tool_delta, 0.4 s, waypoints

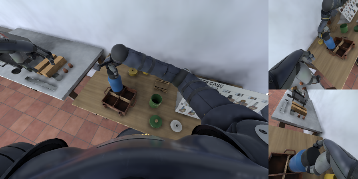R -136 436 378, -1 100 0, -62 0 78, 60, tips 15 8 124, 24 83 125, 6 83 125, -10 43 56, -22 41 51. L -422 304 304, 1 100 0, -71 0 -70, 56, tips 15 -11 125, 24 -82 125, 6 -82 125, -10 -40 66, -21 -40 59. Base. Head -5 60. Camera 704, 0 87 50, 100 0 0

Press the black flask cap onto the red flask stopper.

R501499499500500500506t500496500i500503500m500503500r500500500l501500500 L500500500500500500501t501500500i500500500m500500500l500500500 B500500500
